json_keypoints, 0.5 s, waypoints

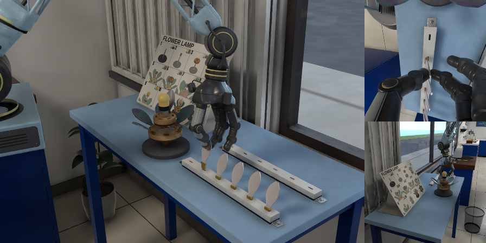R 598 -203 106, -20 -11 -97, 95 23 -22, 0, tips 0 -3 172, 30 51 178, 0 18 176, -30 50 178. Base. Camera 133 -1178 640, 34 85 -40, 92 -38 -3
{"arm": {"points": [621.9, -189.5, 223.2, 588.2, -205.4, 108.7, 607.1, -200.8, 104.2], "thumb": [0.0, -2.9, 171.8], "index": [30.3, 50.8, 178.3], "middle": [0.0, 17.7, 176.0], "ring": [-30.3, 50.4, 178.1]}, "base": [0.0, 0.0, 0.000]}

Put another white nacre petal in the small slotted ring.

{"arm": {"points": [567.3, -153.8, 286.1, 538.2, -177.0, 171.6, 555.5, -168.0, 167.1], "thumb": [0.0, 0.8, 170.3], "index": [30.3, 51.1, 178.6], "middle": [0.0, 6.8, 171.4], "ring": [-30.3, 50.6, 178.7]}, "base": [0.1, 0.0, 0.000]}
